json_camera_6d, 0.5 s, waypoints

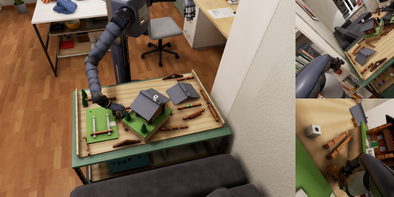R -176 131 1371, 16 89 42, 92 -30 26, 8, tips 15 35 124, 24 57 125, 6 58 124, -10 40 64, -21 39 58. L 291 -609 1582, 3 84 54, -8 -54 84, 96, tips 15 12 123, 21 -106 124, 4 -106 125, -13 -107 122, -28 -104 102. Base. Camera 1144, -1 -67 -74
{"right": {"position": [-0.176, 0.131, 1.371], "rotation": [-0.361, -0.346, 0.866, 0.918, -0.296, 0.264], "gripper": 0.008, "thumb": [0.015, 0.035, 0.124], "index": [0.024, 0.057, 0.125], "middle": [0.006, 0.058, 0.124], "ring": [-0.010, 0.040, 0.064], "little": [-0.021, 0.039, 0.058]}, "left": {"position": [0.291, -0.609, 1.582], "rotation": [-0.996, 0.067, -0.051, -0.079, -0.540, 0.838], "gripper": 0.096, "thumb": [0.015, 0.012, 0.123], "index": [0.021, -0.106, 0.124], "middle": [0.004, -0.106, 0.125], "ring": [-0.013, -0.107, 0.122], "little": [-0.028, -0.104, 0.102]}, "base": [0.000, 0.000, 0.000]}

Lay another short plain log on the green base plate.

{"right": {"position": [-0.197, 0.104, 1.348], "rotation": [-0.080, -0.386, 0.919, 0.997, -0.045, 0.068], "gripper": 0.000, "thumb": [0.017, 0.051, 0.118], "index": [0.022, 0.048, 0.123], "middle": [0.006, 0.051, 0.122], "ring": [-0.009, 0.040, 0.058], "little": [-0.020, 0.039, 0.054]}, "left": {"position": [0.291, -0.609, 1.582], "rotation": [-0.996, 0.067, -0.051, -0.079, -0.539, 0.838], "gripper": 0.096, "thumb": [0.015, 0.012, 0.123], "index": [0.021, -0.106, 0.124], "middle": [0.004, -0.106, 0.125], "ring": [-0.013, -0.107, 0.122], "little": [-0.028, -0.104, 0.102]}, "base": [0.000, 0.000, 0.000]}
